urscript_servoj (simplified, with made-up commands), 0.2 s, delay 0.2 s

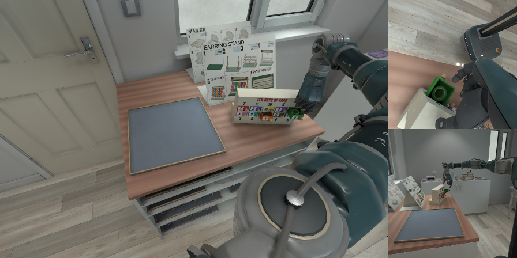R joints 83 113 -88 61 -85 97 1, 117 -763 978, 28 -37 -89, -54 70 -46, 47, tips 15 4 124, 15 89 126, 6 43 74, -10 40 66, -21 39 60. Torso joints 701. Base. Head -50 48. Camera 101 -68 1421, 43 -51 -74, -77 -64 0
servoj([1.4460, 1.9660, -1.5341, 1.0634, -1.4918, 1.6852, 0.0140])
rq_move(131)
set_thumb([0.015, 0.004, 0.124])
set_index([0.015, 0.089, 0.126])
set_middle([0.006, 0.043, 0.074])
set_ring([-0.010, 0.040, 0.066])
set_little([-0.021, 0.039, 0.060])
set_torso([0.701])
set_base([0.000, 0.000, 0.0000])
set_head([-0.8720, 0.8330])

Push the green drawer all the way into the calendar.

servoj([1.4742, 2.0311, -1.6031, 1.1666, -1.4884, 1.5518, 0.0493])
rq_move(130)
set_base([0.000, 0.000, 0.0001])
